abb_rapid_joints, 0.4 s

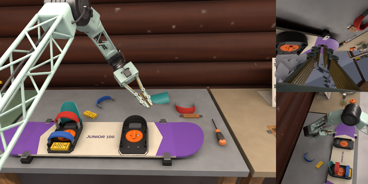R joints 10 60 76 -43 83 -10, 775 -367 130, -55 -59 -59, 48 -81 35, 9. Torso joints 145. Camera -93 -367 717, 86 5 -51, 4 -100 -3
MoveAbsJ [10.3,60.2,75.5,-42.8,83.2,-10.1], vmax, fine, tool0;
g_MoveTo 8.7;
Set_torso [144.7];

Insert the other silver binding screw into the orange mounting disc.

MoveAbsJ [13.0,48.5,90.3,-34.0,65.5,11.9], vmax, fine, tool0;
g_MoveTo 0.4;
